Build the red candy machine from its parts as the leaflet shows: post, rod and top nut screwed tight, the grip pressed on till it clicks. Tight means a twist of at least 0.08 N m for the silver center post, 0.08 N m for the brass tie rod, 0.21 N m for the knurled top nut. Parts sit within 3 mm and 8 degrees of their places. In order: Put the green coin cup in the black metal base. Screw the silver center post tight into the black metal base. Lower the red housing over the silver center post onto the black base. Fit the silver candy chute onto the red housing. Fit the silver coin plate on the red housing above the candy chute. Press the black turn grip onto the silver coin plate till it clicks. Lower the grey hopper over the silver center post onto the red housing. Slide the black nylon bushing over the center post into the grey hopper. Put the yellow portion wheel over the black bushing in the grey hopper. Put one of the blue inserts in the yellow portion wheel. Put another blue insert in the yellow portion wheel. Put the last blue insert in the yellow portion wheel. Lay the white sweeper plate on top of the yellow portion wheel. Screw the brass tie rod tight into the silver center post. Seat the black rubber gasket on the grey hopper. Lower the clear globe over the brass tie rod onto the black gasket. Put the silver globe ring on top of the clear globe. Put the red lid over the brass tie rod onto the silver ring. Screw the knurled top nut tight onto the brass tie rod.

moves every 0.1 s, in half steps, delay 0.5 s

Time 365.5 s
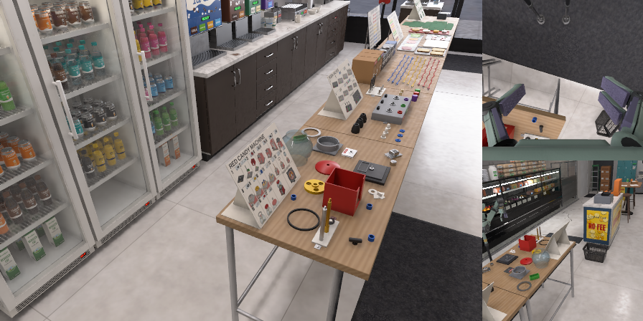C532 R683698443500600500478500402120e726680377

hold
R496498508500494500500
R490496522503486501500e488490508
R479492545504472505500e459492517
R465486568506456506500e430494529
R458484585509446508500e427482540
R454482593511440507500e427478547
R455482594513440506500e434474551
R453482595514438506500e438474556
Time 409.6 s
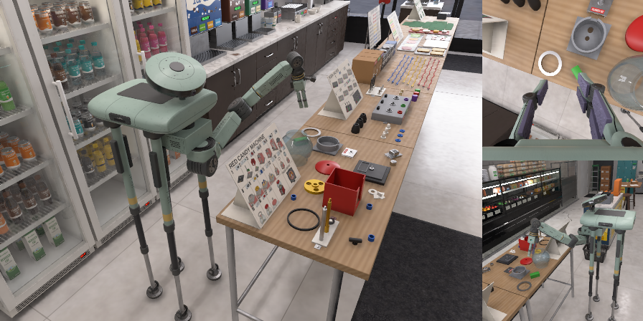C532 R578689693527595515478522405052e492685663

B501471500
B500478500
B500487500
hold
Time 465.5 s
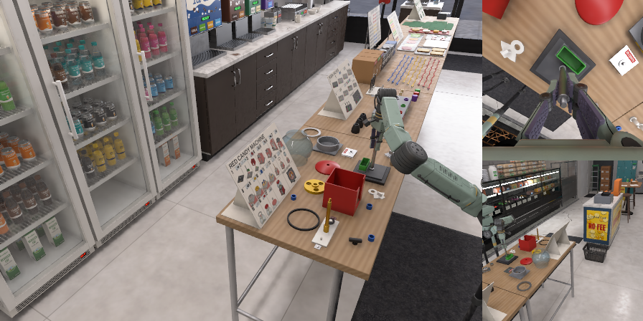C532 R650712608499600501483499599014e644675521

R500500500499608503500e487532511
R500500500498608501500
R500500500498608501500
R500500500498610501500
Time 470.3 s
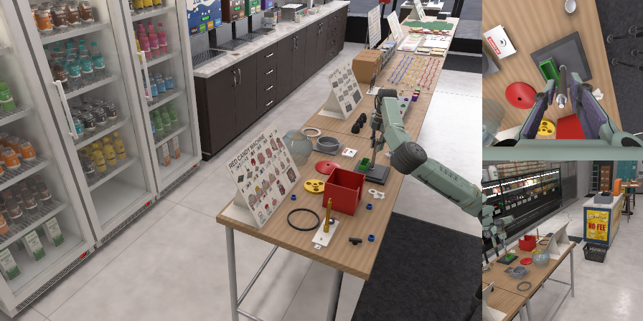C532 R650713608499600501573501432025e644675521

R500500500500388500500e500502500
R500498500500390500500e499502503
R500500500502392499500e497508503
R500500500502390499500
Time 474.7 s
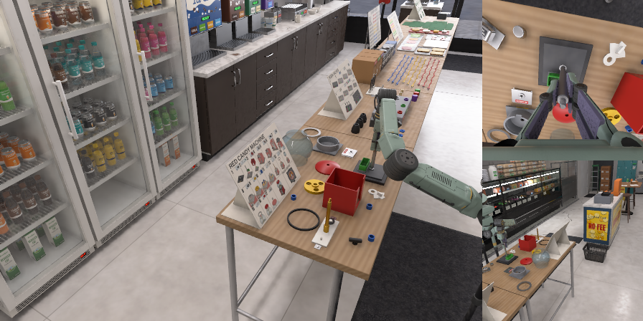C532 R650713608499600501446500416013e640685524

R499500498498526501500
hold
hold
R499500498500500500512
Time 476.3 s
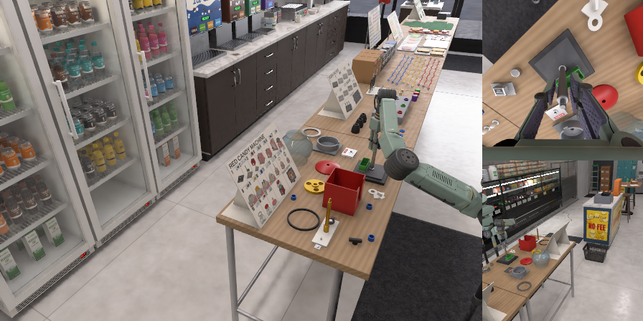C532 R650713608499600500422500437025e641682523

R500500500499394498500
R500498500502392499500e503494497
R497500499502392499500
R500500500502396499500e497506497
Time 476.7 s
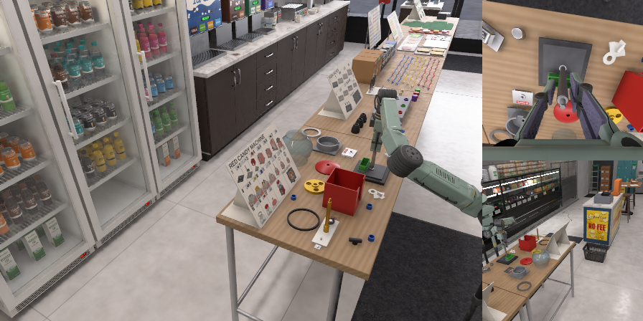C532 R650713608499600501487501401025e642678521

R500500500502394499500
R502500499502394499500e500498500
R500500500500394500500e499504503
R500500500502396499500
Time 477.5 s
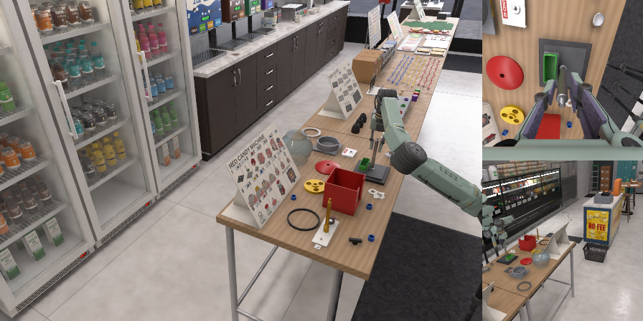C532 R650713608499600501597501475025e644675521

R500500500500394500500
R500500500502394499500e500500500
R500500500502392499500e498502501
R500502500502394499500e496506501
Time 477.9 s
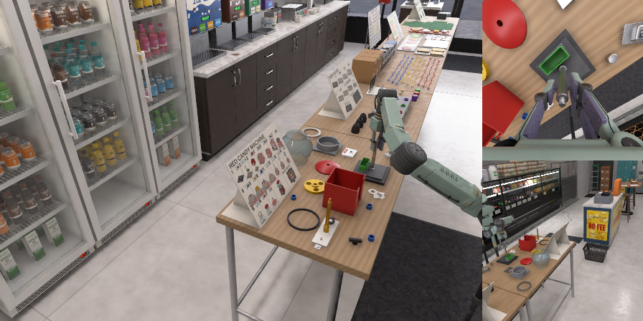C532 R650713608499600501582500557025e644675520

R500500500500396500500e501500502
R500500500499394498500e502498499
R500498500502394499500e499504503
R500500500502402499500
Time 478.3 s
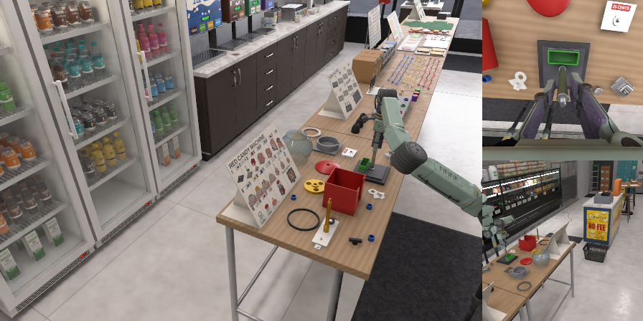C532 R650713608499600501519499598025e644675520

R500500500500438500500
R500500500500474500500
hold
R500500500500500500481
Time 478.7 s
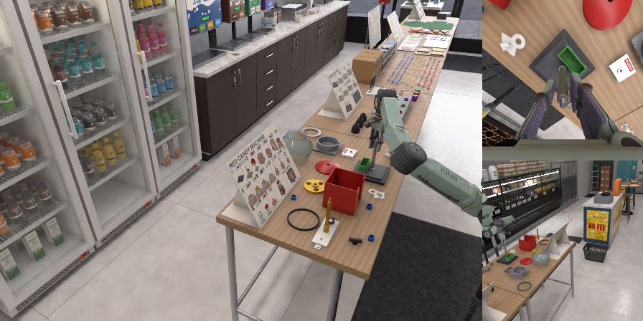C532 R650713608499600501446499584025e644675521

hold
R500500500
hold
hold
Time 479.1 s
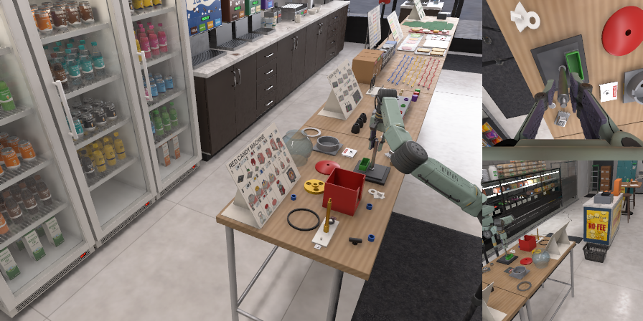C532 R650713608499600501431499572025e644674520

hold
hold
hold
R500500500500508500500
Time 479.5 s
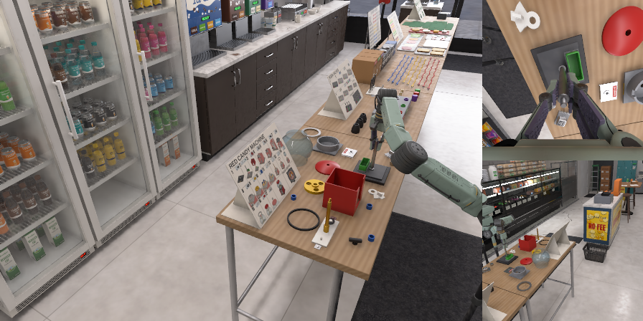C532 R650713608499600501431499572014e644674520

R500500500500544500500
R500500500500584500500
R500500500498606501500
R500500500498610501500
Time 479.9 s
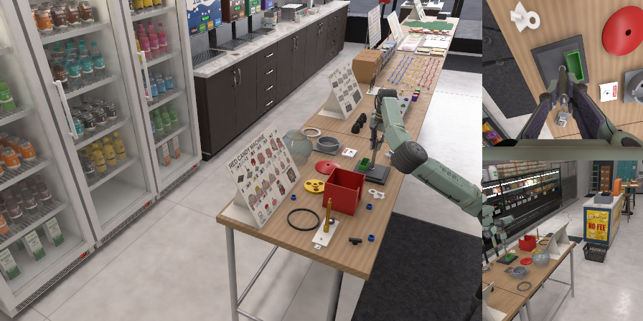C532 R650713608499600501431499572014e644674520

R500500500498608501500e489530510
R500500500500608500500
R500500500500610500500
R500500500500612500500
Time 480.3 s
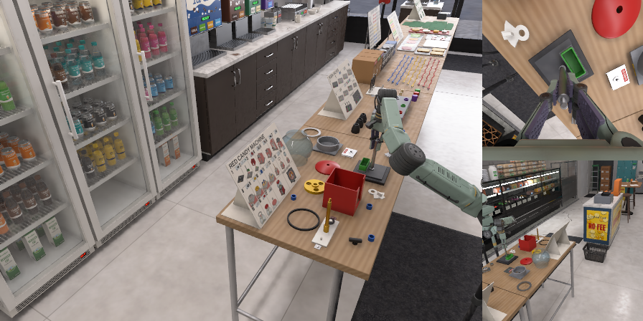C532 R650713608499600500485499599014e643678522

R500500500498608501500e501502502
R500500500498610501500
R500500500498612501500
R500500500498610501500e502494499
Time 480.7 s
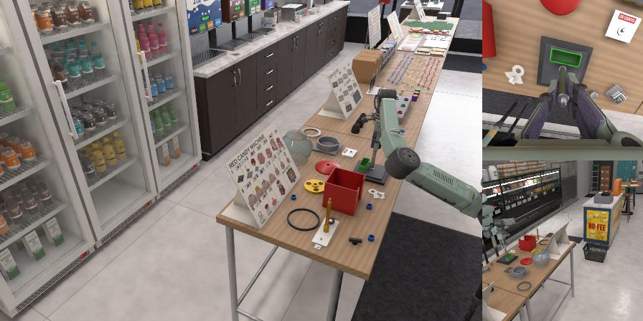C532 R650713608499600501552500586013e640683523

R500500500498608501500
R500500500499610503500
R502500499499610503500e500500500
R502500499500612500500e503490495
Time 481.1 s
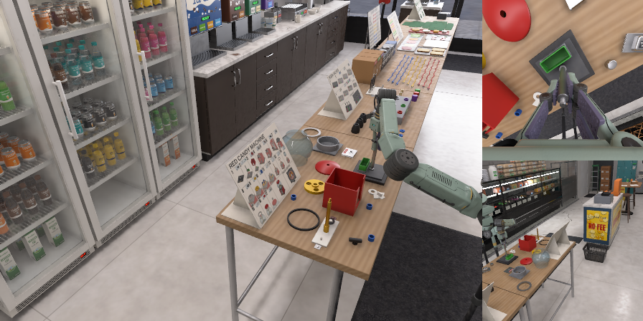C532 R650713608499600501597500523013e640685524

R502500499498612501500
R502500499498612501500e500500500
R502500499498610501500e501496497
R501500497500608500500
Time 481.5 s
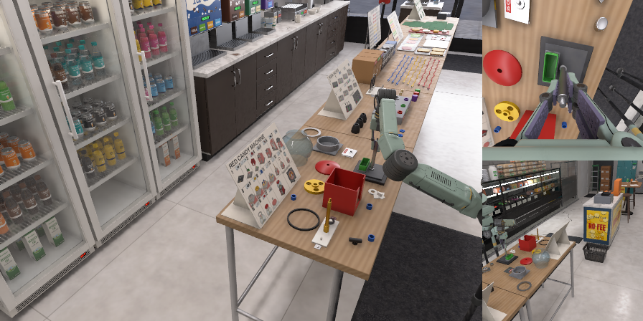C532 R650713608499600501585501448013e640685524

R501500497498612501500e499502498
R499500498498610501500e501494497
R499500498499612503500
R499500498500604500500e498506501
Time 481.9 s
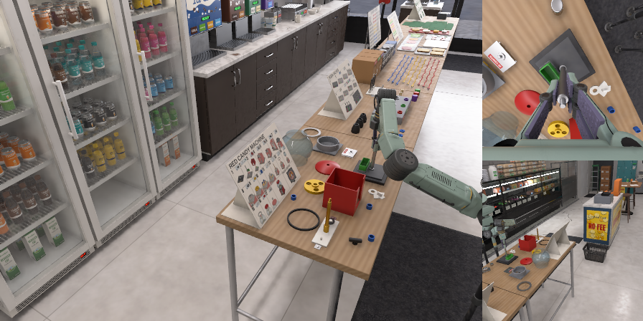C532 R650713608499600501511501401014e640684524

R499500498498570501500
hold
hold
R499500498500502500500
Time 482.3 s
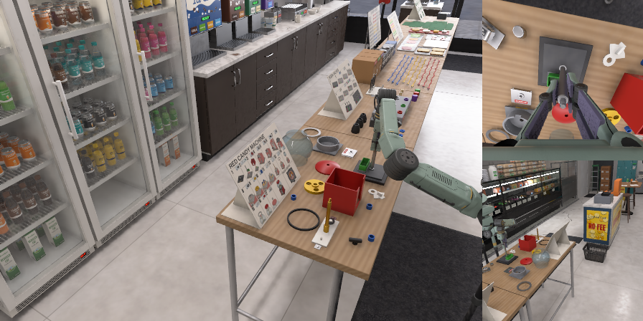C532 R650713608499600501438500422014e640684524

hold
hold
R499500498500498500514
hold
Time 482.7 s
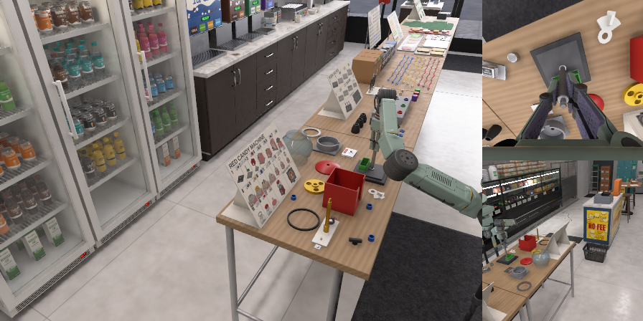C532 R650713608499600501423500436013e640685524

hold
R500500500500500500500
hold
hold
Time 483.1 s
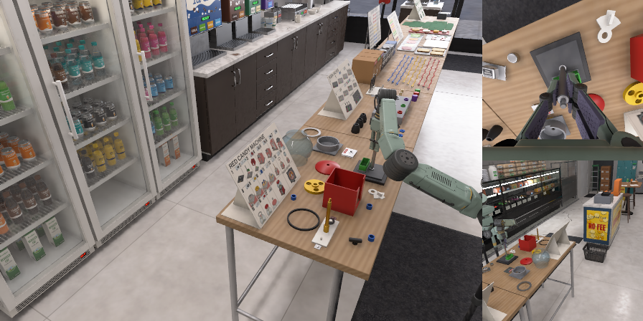C532 R650713608499600501423500436014e640685524

hold
hold
R494500508
R487500517
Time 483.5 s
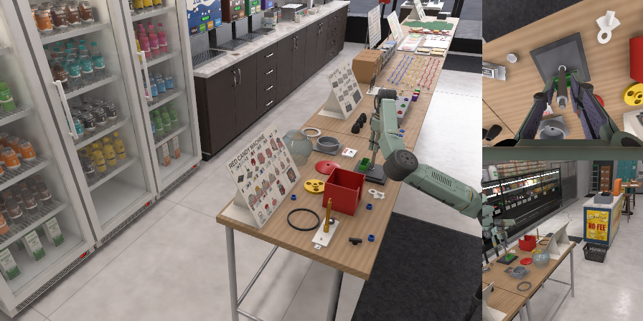C532 R650713608499600501423500436027e640685524

R474500525500498500500
R462498527502492499497
R451496510503478497497
R445494486505464496497
R439492461508450493500
R436490445510442493500
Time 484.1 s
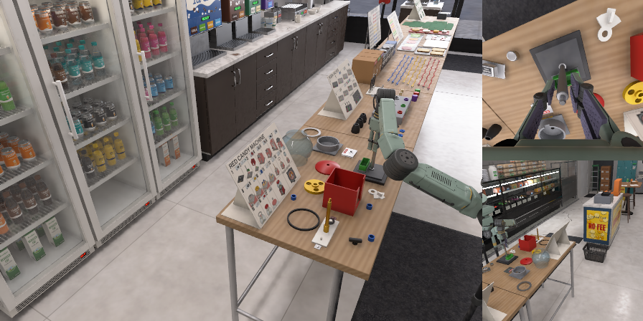C532 R647713611499600500423500436027e641685527

R435490437508438491500
R435490437507438489500
R439490440506440487500
R437492441504440486500
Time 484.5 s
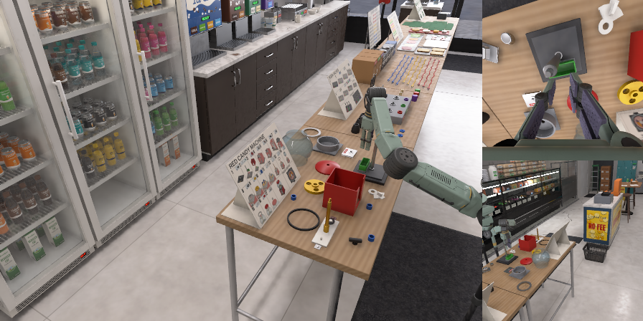C532 R636712609502600504441504420024e640685523

R436492439504440486500
R435490437503440484500
R438490438503440484500
R436490439503440482500
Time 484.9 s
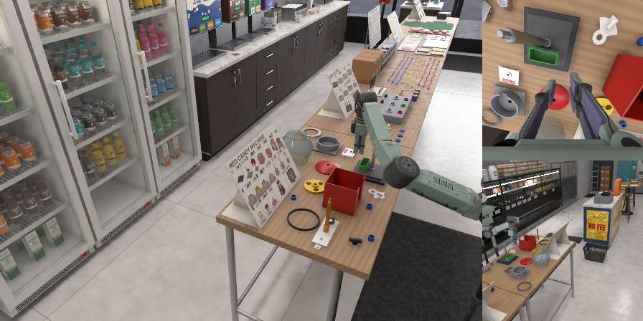C532 R624710597505599511477512403024e636686508

R436490439503442482500
R434490437500440481500
R437492441500442479500
R441494441500444479500
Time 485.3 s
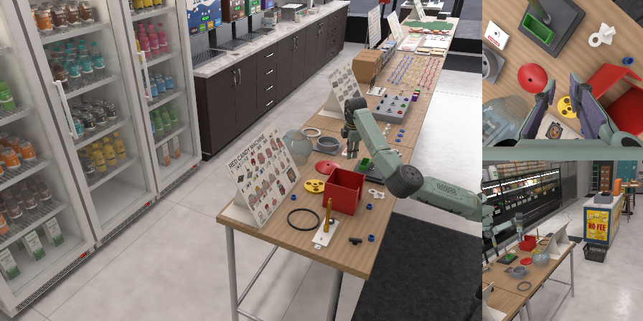C532 R611708584510598517522515403024e635686496

R448502450499452484500
R458508461498462486500
R474514477499476492500
R491516490
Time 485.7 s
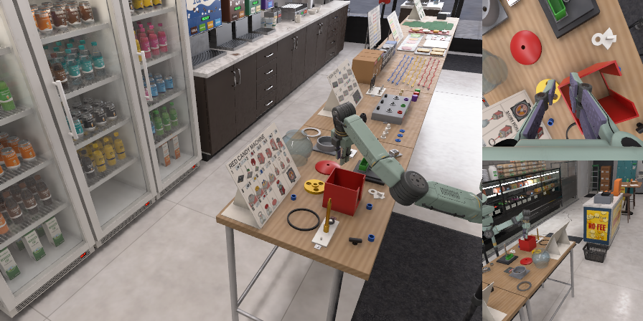C532 R596705570515596525567509426024e635687489

R499512496500498500500
hold
hold
hold
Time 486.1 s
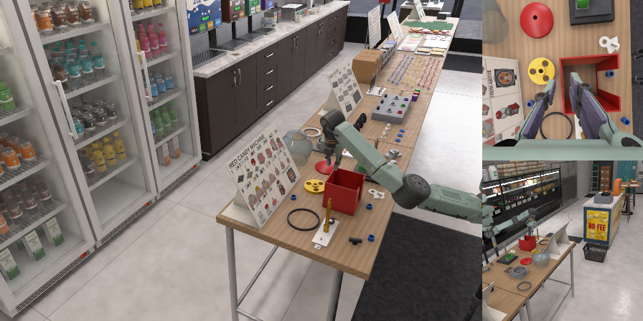C532 R587706561518594529585500447024e635688486

hold
R500508500
R501522502
R499542503500498500500
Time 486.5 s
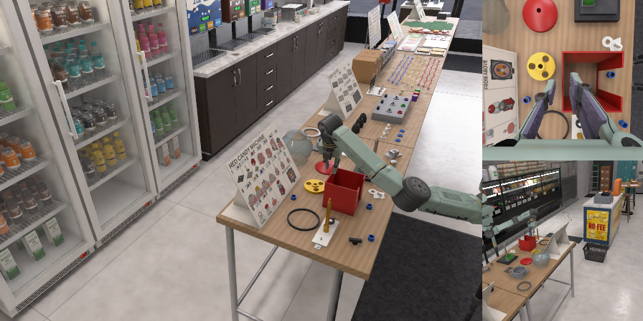C532 R587708561518594529586500448024e635689485

R499554503
R500558500e495524478
R500552500
R500532500
R500518500
hold
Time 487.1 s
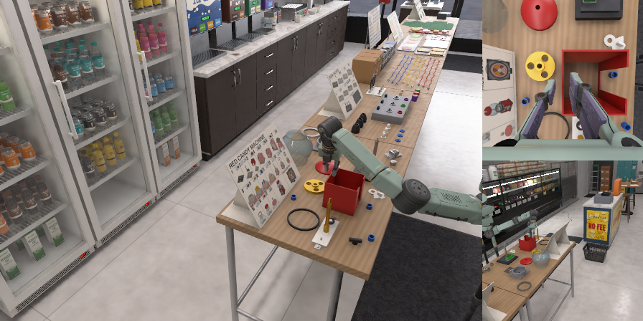C532 R587714561517594530586500449024e634693482

hold
R500500500500500500475
hold
hold
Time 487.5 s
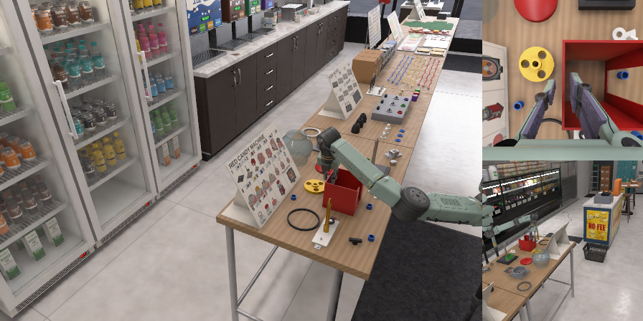C532 R587723561517594530586500449024e633696480

hold
hold
hold
hold
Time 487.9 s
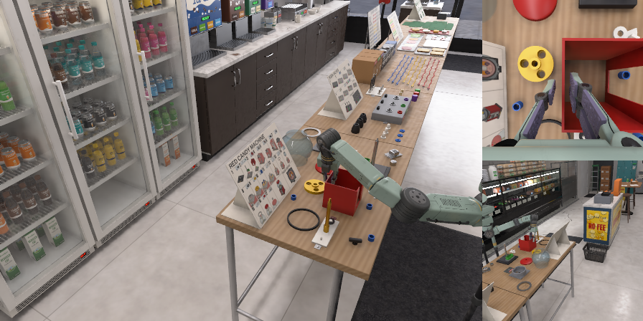C532 R587724561517594530586500449022e633696480

hold
hold
hold
R500492500
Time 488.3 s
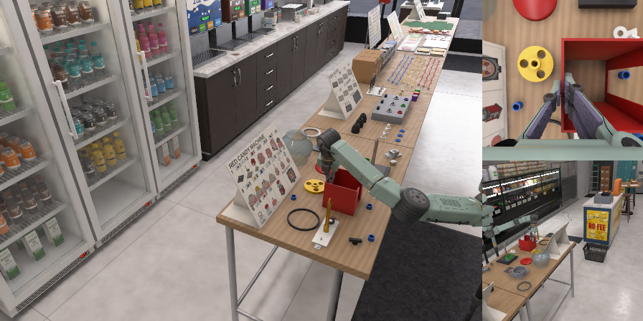C532 R587724561517594530586500449004e633696480

R500480500
R506454506
R515432514
R530420528
R543412541
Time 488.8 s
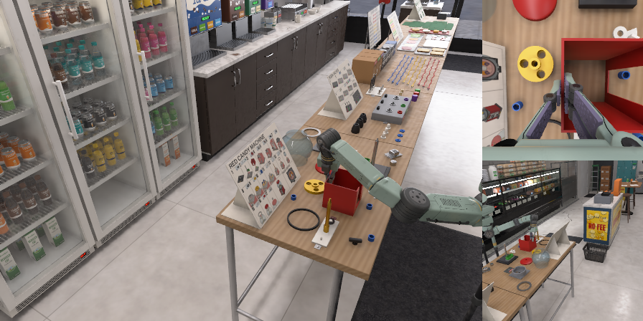C532 R587724561517594529586500449003e633696480

R553410552
R556414556
R557418559
R556418557
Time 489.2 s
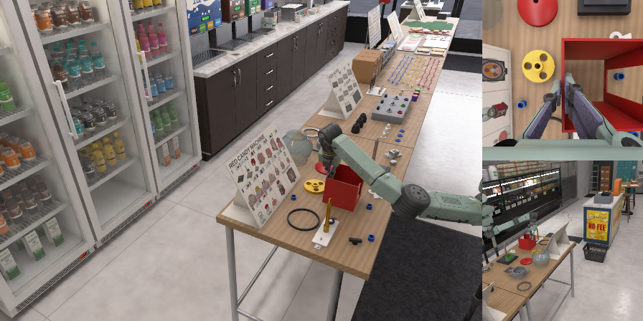C532 R588714563517594530586501449003e634690483

R559416559
R558418557
R559418559
R559420559
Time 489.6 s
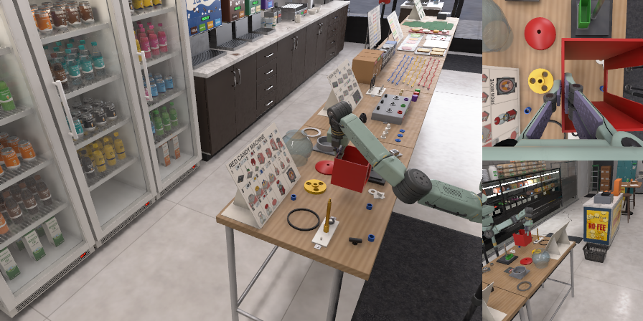C532 R601695576517594530586501449003e637680493

R560428563
R561444564e540480579
R566464575e536494579
R565490578e526502567
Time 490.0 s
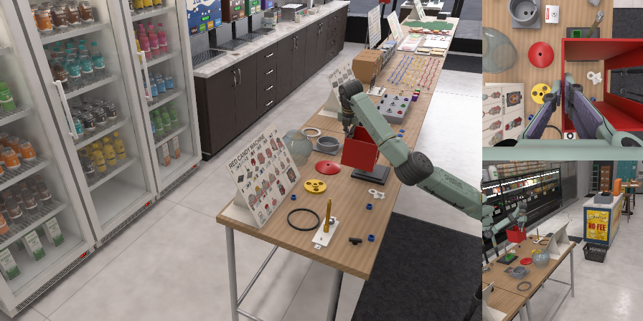C532 R611680587517594530586501449003e643670507

R558518569e510514543
R545542555e490526516
R528568533e466540486
R513590513e451552465
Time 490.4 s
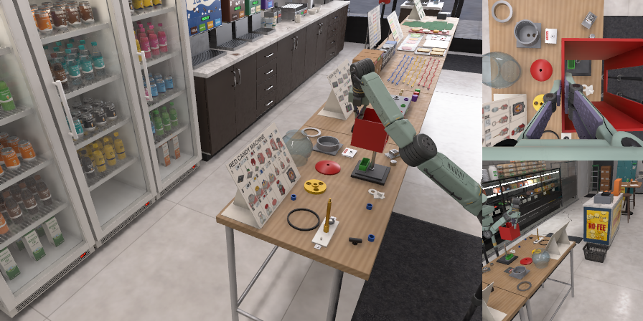C532 R625666603516594530586501449003e652665524

R502602499e449558458
R499604496e454558462
R499604496e460558467
R499600496e467556471
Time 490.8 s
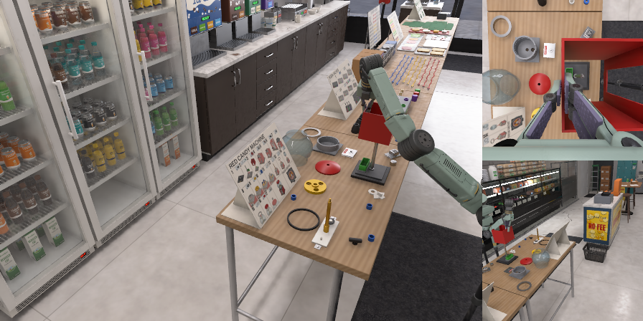C532 R635674615516594530586502449003e650670528

R499592496e474550477
R499572496e482540483
R501546496e489526491
R499524498e495514497
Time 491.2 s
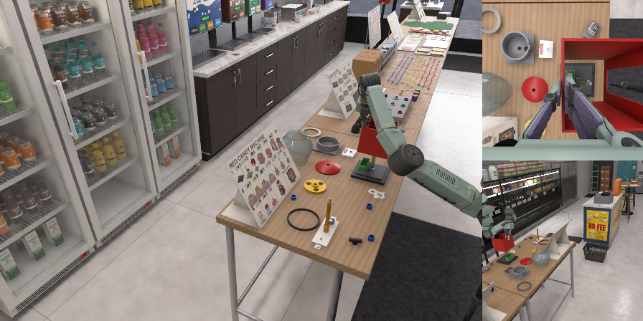C532 R636696616516594530586502449003e640682519

R499506498e498504501
R499500498e499502504
R501496497499500496500e501500502
R502496499
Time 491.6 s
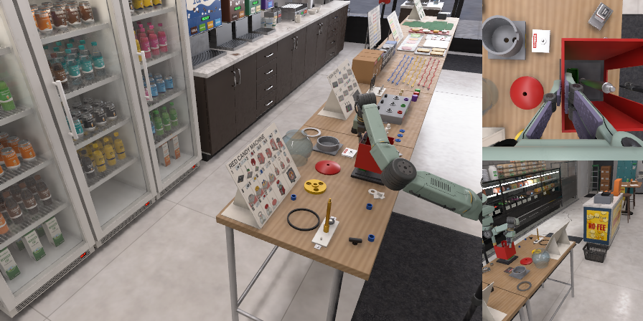C532 R636712615516594530586501449003e635691514

hold
hold
hold
hold
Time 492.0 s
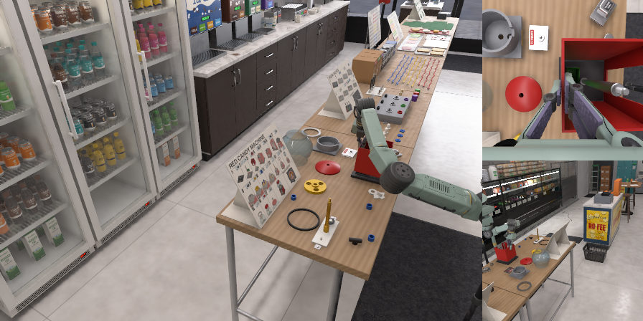C532 R635715615517594530586501449003e635692514

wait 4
R499500498499500496500
R497504499498500494500
R497510499496500493500
R497512499
R499508498
R499502498
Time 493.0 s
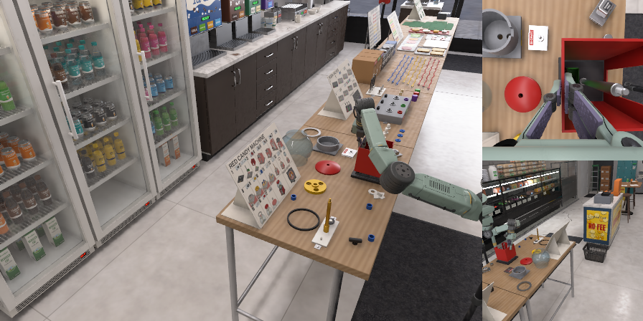C532 R635715615518594529586500449003e635692514

R499498498499500496500
hold
hold
R502496499
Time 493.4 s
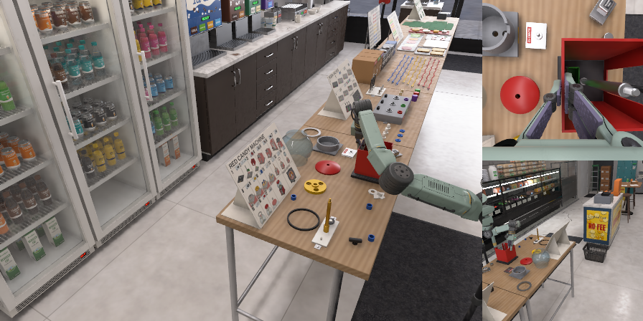C532 R635718615519594528586497449003e634694515

hold
hold
R499498498
R499500498
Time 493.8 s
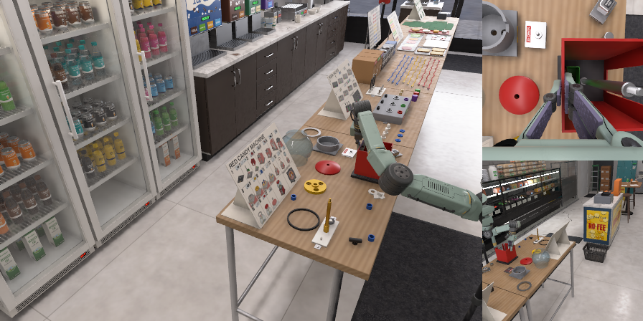C532 R635718615520594528586497449003e634694515

R499502498
R500502500
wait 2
R500500500500500500516
hold
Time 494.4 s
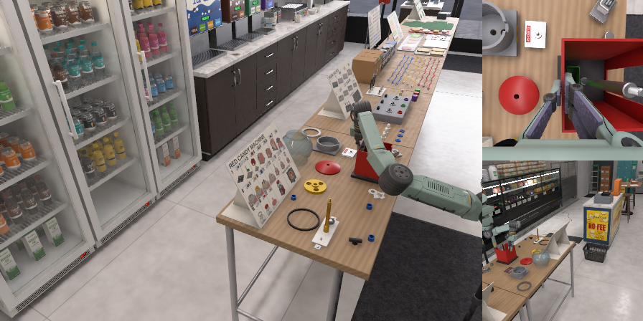C532 R635719615520594528586497449003e634694515

R499502498500500500500
R500502500
hold
hold
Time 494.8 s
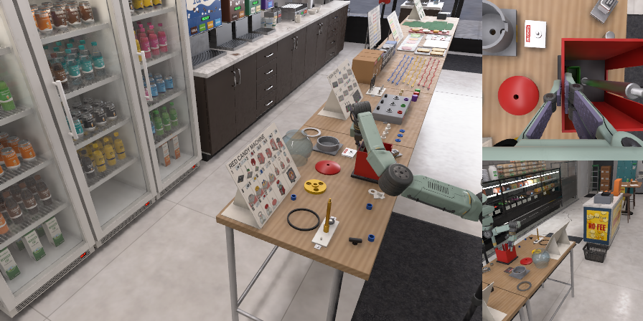C532 R635719615520594528586497449010e634694515

hold
R497490497
R496478493
R492460488
R491448486
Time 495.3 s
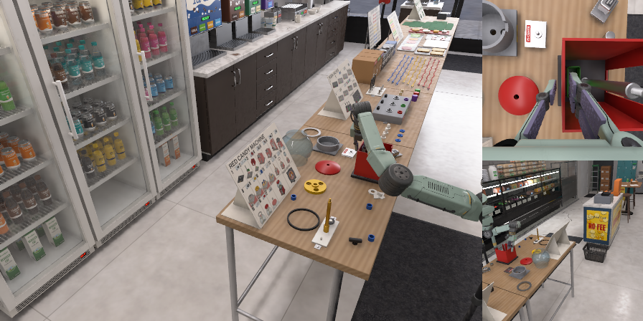C532 R635719615520594528586497449022e634695514

R498446501496494499500
R509450520489486497538
R531468551482476497500
R547486575478470497500
R561496592477466499500
